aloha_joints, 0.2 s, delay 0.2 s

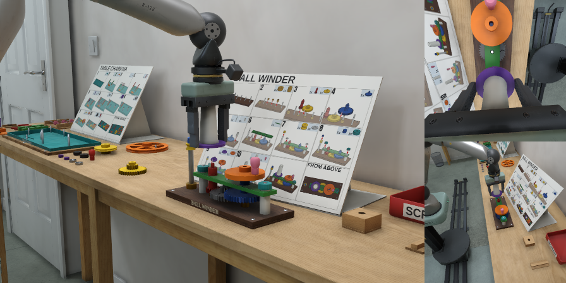R joints 3 25 -17 89 8 67 63, 557 -141 138, 0 0 -100, -100 -10 0, 70. Torso joints 391. Base. Camera -102 -1028 328, 59 79 -17, 80 -60 -1
[0.053, 0.438, -0.289, 1.562, 0.133, 1.161, 1.103, 0.64, 0.391, 0.000, 0.000, 0.000]

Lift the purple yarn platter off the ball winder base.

[-0.047, 0.273, -0.283, 1.836, 0.088, 1.046, 1.202, 0.55, 0.391, 0.000, 0.000, 0.000]
